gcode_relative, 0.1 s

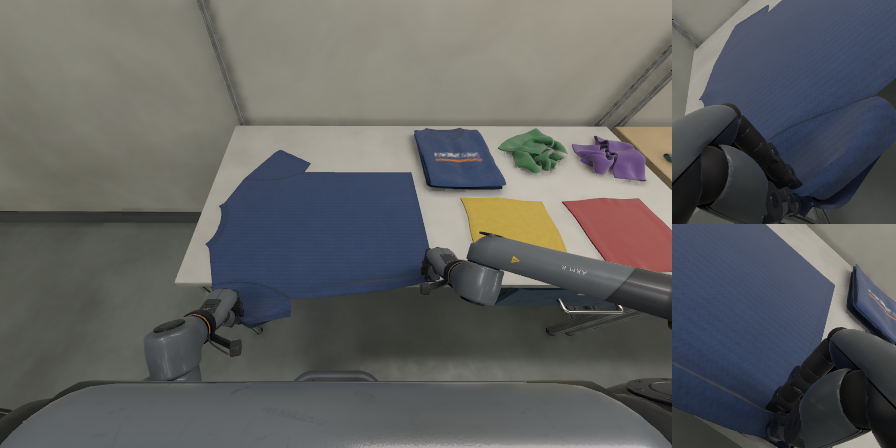R 410 -254 854, 0 0 -100, 100 -1 0, 0, tips 16 37 125, 24 52 125, 6 54 126, -13 48 121. L 295 246 862, -2 -1 -100, -100 0 2, 0, tips 15 -39 124, 24 -50 125, 6 -51 125, -13 -48 121. Base. Head 0 55. Camera 122 0 1506, 57 0 -82, 0 -100 0

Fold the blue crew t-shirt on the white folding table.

T1 G91 G1 X2.2 Y0.1 Z2.7 A0.0 B0.4 C0.2 S0.0
T2 G91 G1 X7.3 Y0.1 Z7.5 A0.0 B0.5 C0.0 S0.0
